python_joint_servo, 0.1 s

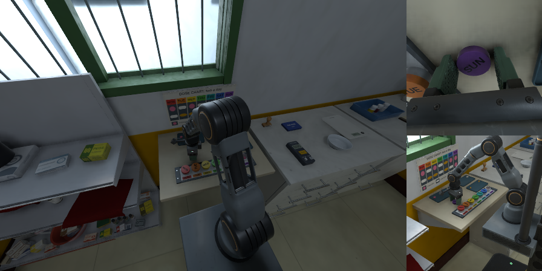R joints -8 28 113 0 39 -69, 472 58 16, 0 0 -100, 97 -24 0, 55. Torso joints 480. Base. Camera 17 142 649, 66 -21 -72, -30 -95 0
arm.servo_j([-0.137, 0.485, 1.980, 0.006, 0.679, -1.198])
arm.gripper.move(0.055)
torso.move(0.480)
base.move(0.000, 0.000, 0.000)

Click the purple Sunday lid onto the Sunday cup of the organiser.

arm.servo_j([-0.137, 0.490, 1.982, 0.006, 0.672, -1.199])
arm.gripper.move(0.015)
